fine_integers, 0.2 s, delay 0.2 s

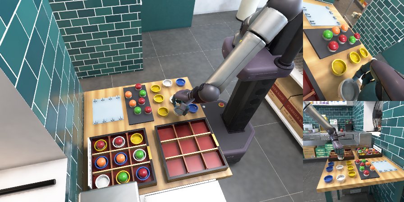R 451 251 70, 0 0 -100, 50 -87 0, 30, tips 15 15 124, 15 77 125, 6 44 66, -10 40 58, -21 40 53. Base. Camera 659 815 831, -8 -64 -77, -99 13 0
45097,25103,6955,-30337,-8069,39,3009,1484,1542,12424,1506,7717,12522,631,4385,6625,-973,4016,5844,-2144,4046,5305,0,0,0

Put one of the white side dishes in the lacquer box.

47821,35982,7749,-29572,-10399,52,1563,1575,2813,12249,1613,6550,12339,631,4385,6325,-973,4116,5644,-2144,4146,5105,10,1,0
